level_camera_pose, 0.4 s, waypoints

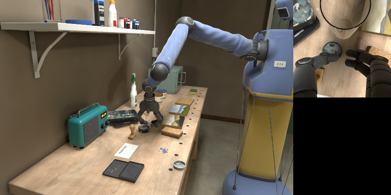R 26 500 1112, 3 96 29, 99 2 -17, 16, tips 0 -20 158, 15 18 160, -15 19 160. Camera 547, 1 29 96, 100 -2 0
R506625528503596529599502483016t500500500i500500500m500500500

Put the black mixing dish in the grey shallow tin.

R507625529507597525596500473016
